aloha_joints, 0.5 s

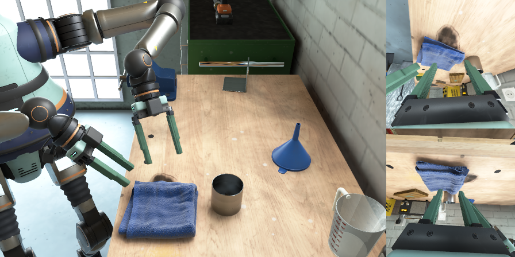R joints 81 9 -85 94 -125 58 -138, 488 148 99, 44 55 -71, -77 64 2, 40. L joints 116 66 -119 124 66 -57 59, 483 254 101, 57 -10 -81, 14 99 -2, 70. Torso joints 336. Camera 1048 -87 652, -64 49 -58, 60 80 0
[2.021, 1.159, -2.074, 2.171, 1.152, -1.001, 1.023, 0.88, 1.422, 0.154, -1.477, 1.644, -2.185, 1.018, -2.410, 0.51, 0.336]

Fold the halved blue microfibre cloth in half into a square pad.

[1.942, 1.364, -2.122, 2.166, 1.208, -0.660, 0.490, 0.98, 1.422, 0.154, -1.477, 1.644, -2.186, 1.018, -2.410, 0.51, 0.336]
